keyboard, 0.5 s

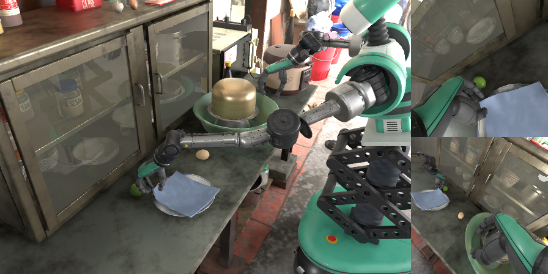R 248 561 1184, -11 98 -16, -97 -7 23, 34, tips 15 22 124, 21 72 125, 4 72 125, -13 72 122, -27 74 109. L -173 779 893, 10 99 -5, 95 -11 -29, 22, tips 15 -29 124, 21 -65 125, 4 -65 125, -12 -66 122, -28 -68 109. Camera 841, 0 54 84, 100 0 0

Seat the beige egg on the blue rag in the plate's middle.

L> d18 r53 w22 i1 e7 z46 thumb 0 16 0 index 0 -17 0 middle 0 -17 0 ring 0 -16 0 little 0 -17 0
